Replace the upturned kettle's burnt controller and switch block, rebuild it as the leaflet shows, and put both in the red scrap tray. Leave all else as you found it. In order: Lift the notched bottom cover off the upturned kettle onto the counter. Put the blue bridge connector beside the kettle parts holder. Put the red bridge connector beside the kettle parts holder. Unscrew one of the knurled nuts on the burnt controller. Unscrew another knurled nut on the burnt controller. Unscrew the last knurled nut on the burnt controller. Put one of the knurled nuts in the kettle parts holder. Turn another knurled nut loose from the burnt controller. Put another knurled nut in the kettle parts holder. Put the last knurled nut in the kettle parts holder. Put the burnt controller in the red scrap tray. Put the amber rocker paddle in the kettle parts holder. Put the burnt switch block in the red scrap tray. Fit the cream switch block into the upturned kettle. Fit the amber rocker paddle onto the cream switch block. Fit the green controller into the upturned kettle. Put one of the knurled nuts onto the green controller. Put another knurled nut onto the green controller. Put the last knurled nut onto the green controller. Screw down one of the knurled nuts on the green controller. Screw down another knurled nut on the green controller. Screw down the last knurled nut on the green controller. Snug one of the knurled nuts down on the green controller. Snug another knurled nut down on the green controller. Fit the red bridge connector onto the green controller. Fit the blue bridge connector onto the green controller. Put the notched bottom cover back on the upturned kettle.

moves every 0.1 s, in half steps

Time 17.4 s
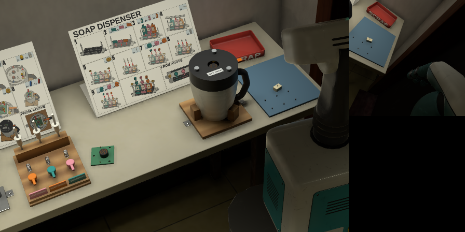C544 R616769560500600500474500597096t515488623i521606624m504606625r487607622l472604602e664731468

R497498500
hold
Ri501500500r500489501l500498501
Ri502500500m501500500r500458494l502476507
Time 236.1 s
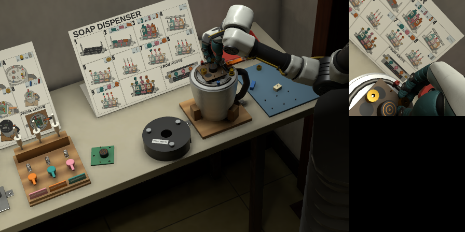C544 R503785605501600499442501581011t515534625i524559625m506561625r490540566l479539560e585775565

R500498497500498500500t503523490i498490496m499487494l501500497
R500496497500492500500t502521491i498491496r500500497
R500496497500480500500t502523490i498490496m500487494r500500497l501501497
R499496499500456500500t502524489i498489495
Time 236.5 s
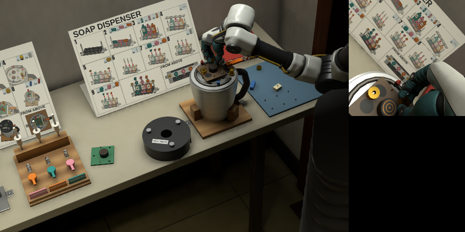C544 R503785605501600499434501575008t516536623i523558624m506559625r491540561l479539556e587774567

R499496499500430500500t502525489i498488495m500486494r500500497
R500496497499416501500i498488496m499487494r500500497l500500498
R500496497499414501500t502529486i497487495m499485493l500500498
R500496497499414501500t502532484i497486494m499484492r499501497l500500498
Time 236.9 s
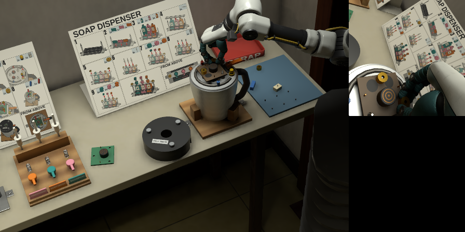C544 R503785605501600500404501527007t516536623i523558625m507558625r491540558l479540553e599765585

R499496496499412501500t503533484i497484494l500501498
R500496494499412501500t502532485i497485494
R500496494499420501500t502530486i497487495m496485493r500501499l500501499
R501492493499446501500t502527488i498489496m496487494r500502499l500501499
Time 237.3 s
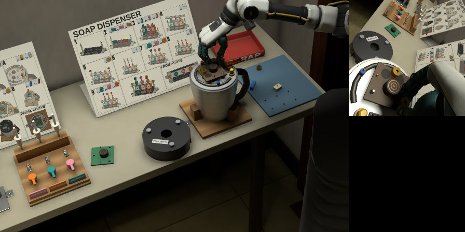C544 R503785605501600501404501470008t515535624i523557625m507558625r490541556l479541551e603752599

R500488494t502524490i499491496m497488495
Rt501521491m500490495
Rt501520493i498492497
Rt500519493i498493498m500491496
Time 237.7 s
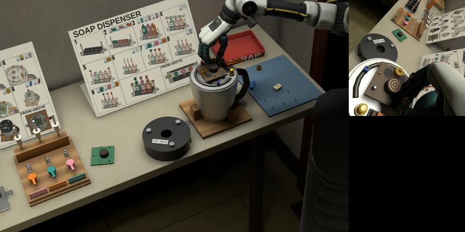C544 R503785605501600500406501466008t515535624i524557625m506559625r490543556l478542551e602751600

R500490494
hold
Rt500510497i499496499m500495498
R499492496t501500500i500500499m500499500
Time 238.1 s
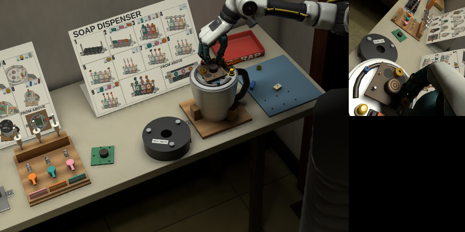C544 R503785605501600500406501466009t515534624i523558625m506559626r490543556l478542551e602751600

R499492496500520500500t500498500i500502500m500502500
R499494496500554500500t500496500i500504500m500504500
R501496496500580500500t500494499i500508500m500507499r500499502l500499501
R500496497500590500500t500494499m500506499r500497503l501497503
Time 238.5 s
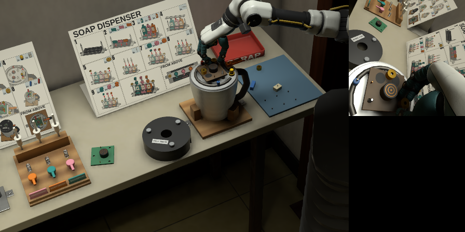C544 R503784605501600499400501504020t515529624i524564625m506564625r490542557l478541551e604755597

R499496499501594499500t500496500i500504500r500498506l501498505
R497498500501594499500t500499500m500501500r500499504
R499498499501594499500t500501501r500500503
R499498499501594499500r500500502l500501503
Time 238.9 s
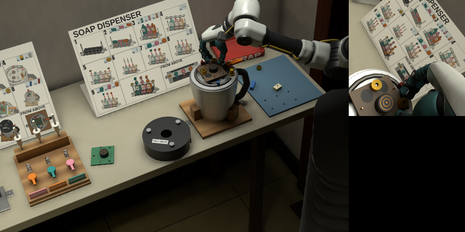C544 R503784605500600498422501563024t515527624i524566625m506567625r490540562l479539556e594770578

R499500496501576499500r500500502
R500504497501542499500r500500502l500500503
R501504499t500506500i500491500m500495500r500500503
hold
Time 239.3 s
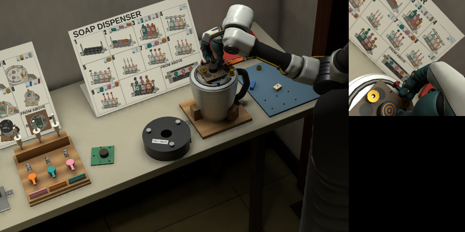C544 R503785605500600499441501581018t515530625i524562625m506564625r490540565l479539559e585775566

Ri500496500m500495500
Rt500505500i500499500m500495500
Rt501507498i499497499m500497499
Rt502521492i498489497m500491496r500500498l500500498
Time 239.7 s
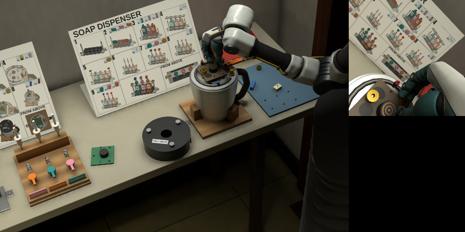C544 R503785605500600499441501581011t515534624i524559625m506561626r490540566l479539559e585775565

Rt503527488i498486495m499488493r500500497l501500497
Rt503523490m499489494
R500496497500496500500t502523490m499488494r500500497l501501498
R500496497500488500500t502522491m500489495r500500497l501500498
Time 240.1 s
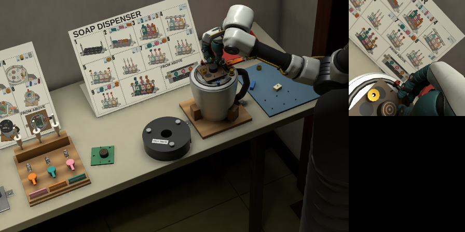C544 R503785605500600499440501580007t515536624i525557625m505560624r490540562l479540556e585775565

R500496500500468500500l500500498
R501496499500442500500r500500497l500500498
R501496499501422501500
R501496499501414501500t501524490m500488495r500501497l500501498
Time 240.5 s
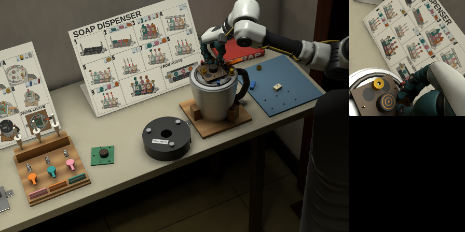C544 R503785605501600500413501549006t517536624i524555624m505560624r490540559l479540554e595770577

R501496499500412500500t501526489i497489496l500501498
R501496499500412500500i497488495m500487494
R499496499499412501500t500524490i497489496r499501499l500501498
R499498499499412501500t499522491m500487494
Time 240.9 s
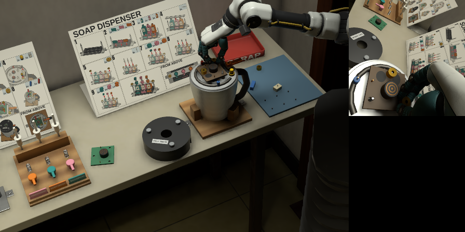C544 R504785605501600501401501489006t517537624i524555625m506560625r490541557l478541551e604756596

R499494499499430501500t499520491i497491496m500489495r500501499
R499490499499464501500t499519493i497492497m500490496r500501499
R497488497t499517493i498493497m500491496
Rt499517494m500490496r500501499
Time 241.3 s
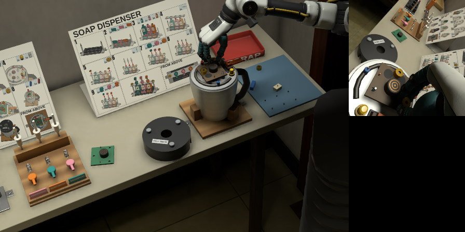C544 R503784605501600500406501466007t515536624i524555625m506560625r490542556l478542551e602751600

R499494499500500500500m500490496
Ri498494498
Rt500517494
R500496497
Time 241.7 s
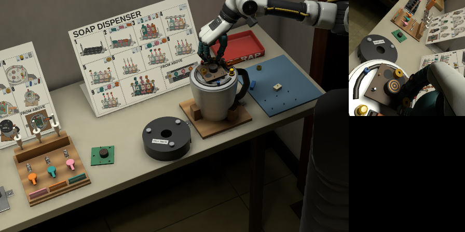C544 R503784605501600500406501466007t515536624i523555625m506561625r490543556l478542550e602750600

R500492497t500515495i499495498m499490496
R499488499m499491496
R499482499t501514495
R500478497
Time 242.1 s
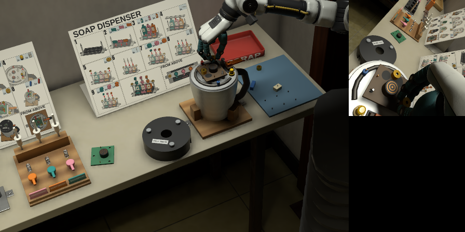C544 R503782605501600500406501466007t514536624i524555625m505561626r490543556l478542550e602749601

R500482497
Rt501515495m500490495
R500496497i498494498m500489495
Rt501516494
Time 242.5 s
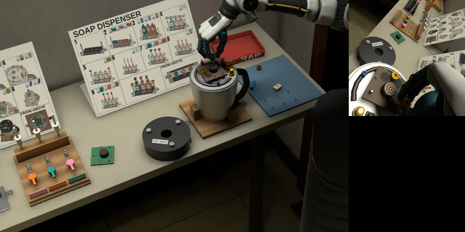C544 R503780605501600500406501466007t514536624i523555625m505561625r490543556l478542550e602748602

hold
R504492504501506499500
R509480517504516496500
R519476532507530493500
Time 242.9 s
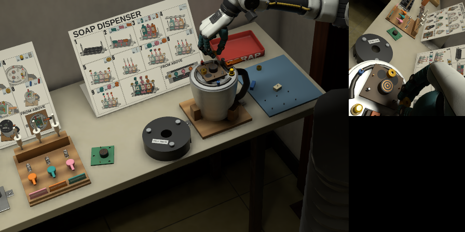C544 R504778608503600502404503473007t515536624i523555625m505561625r490543556l478542550e603747603

R529482545510544490500
R537498551508556489500
R541514549507560490500
R547532546504562493500
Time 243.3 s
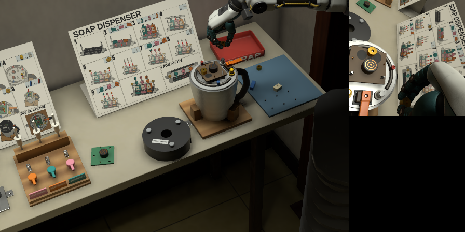C544 R512780618511599504401510512007t515536624i523555625m505561625r490543556l478542550e610739607

R551548542504564496500
R557560539503564497500
R562568536503562500500
R571574536504558501500
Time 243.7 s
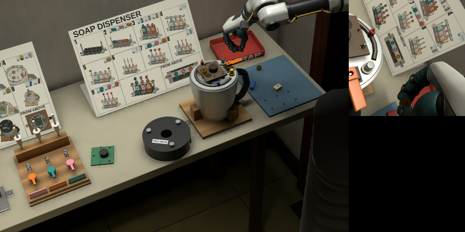C544 R525793627513599500416511553007t515536624i523555625m505561625r490543556l478542550e619734608

R577578534506556503500
R579578531504552504500
R581576526504548507500
R577570525503540508500
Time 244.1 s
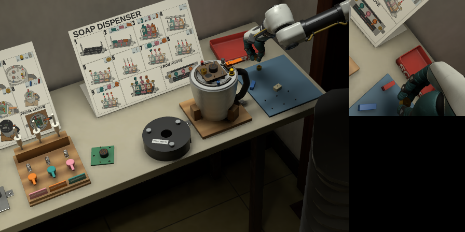C544 R541809633509600499439506579007t515536624i523555625m505561625r490543556l478542550e628734606

R571564519503534508500
R564558515503528508500
R554554511501522507500
R541550510501516507500
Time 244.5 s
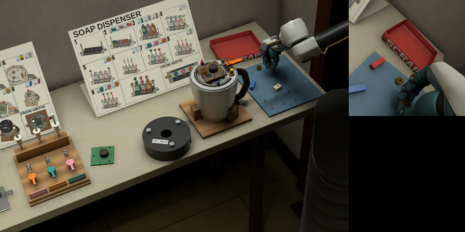C544 R553821637503600499454502589007t515536624i523555625m505561625r490543556l478542550e635738600

R528546506500512506500t500515495
R517540503
R506534500
R499522499
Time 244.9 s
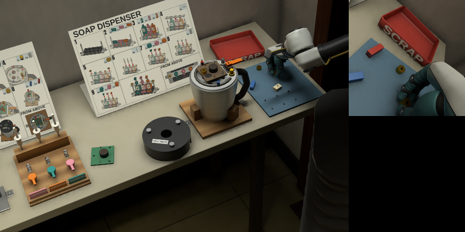C544 R556830637501600499458502591007t514536624i523555625m505561625r490543556l478542550e637747593

R497510497
R499500499t500508498i500497499m500495498
R500498500t501500500i500501500m500500501
R500496500t500498500i500503500m500502500
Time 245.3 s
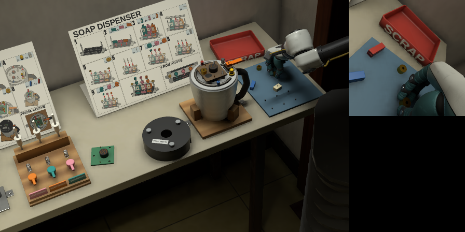C544 R556830637501600499458501591009t514534624i524556625m505561626r490543556l478542550e637749592

Rt500496500i500504500m500504500
R499496499t500493499i500509500m500508499r500499502l500499501
Rt501493500i500510501m501508500r500497503l500498505
Rt501495500i500507500m501503500r500498506l500499504
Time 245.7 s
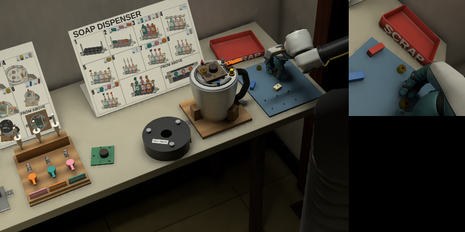C544 R556830637501600499458501591025t515527624i523565625m506569625r490541558l478540553e637748592

Rt501499500m501499500r500499504l501498504
Rm500497500r500500503l501499504
Rr500500502l501499504
Rr500500502l500501503
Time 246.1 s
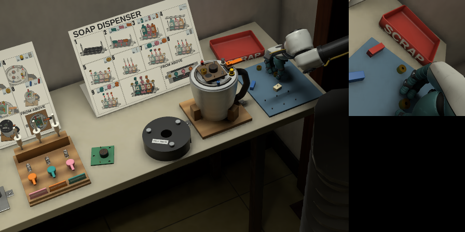C544 R556830637501600499458501591024t515527624i524567625m506567625r490540563l479539558e637748592

Rr500500502l500500502
R497496500r500500502
Rr500500502
Rr500500502
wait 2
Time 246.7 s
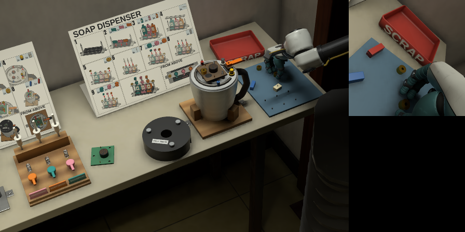C544 R556830638501600499458501591024t515527624i524567625m506566625r490540566l479539559e637748592

R499476499
R496454499501502501500
R486432494504502499500
R473422490508506494500
